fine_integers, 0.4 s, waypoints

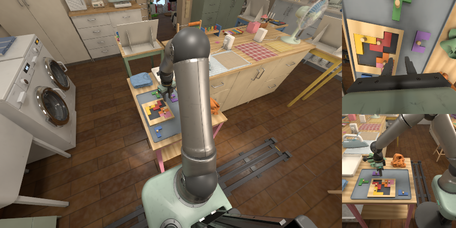R 549 -98 84, 0 0 -100, 27 -96 0, 33. Camera 1 120 683, 55 -25 -80, -41 -91 0
54942,-9837,8414,-31124,-4222,5,3251

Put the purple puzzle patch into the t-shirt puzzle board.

59757,-15257,7606,-31328,-2171,-18,3251
